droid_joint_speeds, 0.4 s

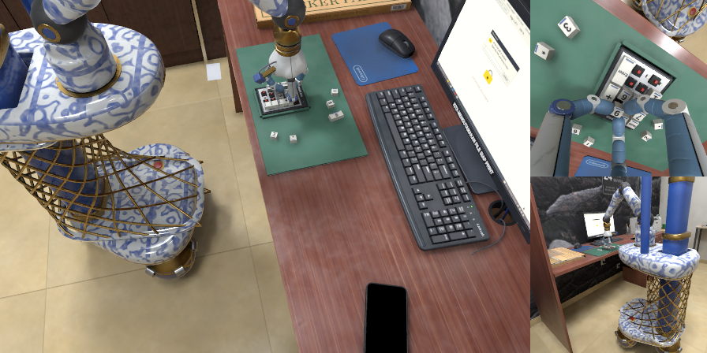R joints 15 43 15 98 -16 41 -90, 547 -33 792, -1 -1 -100, -14 99 0, 16, tips 0 -16 132, 14 8 132, -14 8 133. Torso joints 484. Base. Camera 484 -822 1672, -1 52 -85, 100 -5 -4

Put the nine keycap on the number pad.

[-0.01, 0.02, -0.01, 0.00, 0.00, -0.03, 0.02, 0.99, 0.000, 0.000, 0.000, 0.000, 0.000, 0.000, 0.000, 0.000, 0.000, 0.000, 0.000, 0.000, 0.000]
